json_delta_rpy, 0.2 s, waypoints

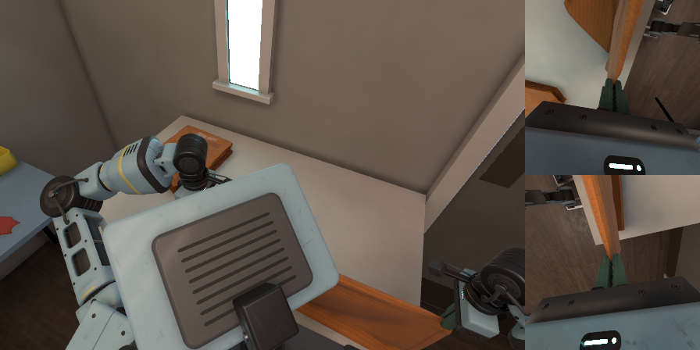R 382 -331 266, 0 0 -100, 100 0 0, 4. L 395 294 264, -1 0 -100, -100 1 1, 3. Base. Camera 14 -27 887, 67 26 -70, 41 -91 5

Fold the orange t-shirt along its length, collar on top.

{"right": {"position": {"x": -1.8, "y": -0.8, "z": 0.0}, "rotation": {"roll": 0.2, "pitch": -0.6, "yaw": 0.1}, "grip": 0.01}, "left": {"position": {"x": -2.6, "y": 1.0, "z": 0.0}, "grip": 0.01}, "base": {"forward": 0.0, "left": -0.4, "turn_left": 0.0}}
